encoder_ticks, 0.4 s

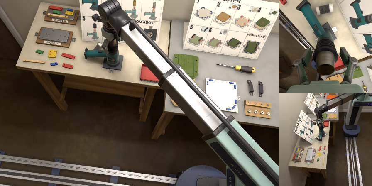R joints 43 94 220 214 0 -94 167, 703 -609 957, 0 0 -100, -50 -86 0, 80. Torso joints 634. Base. Camera 566 11 1860, -2 -40 -92, -99 -12 7
2537,3116,220,214,2046,979,3951,80,634,0,0,2048

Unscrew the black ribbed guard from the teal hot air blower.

2537,3114,220,214,2046,983,3951,80,634,0,0,2048
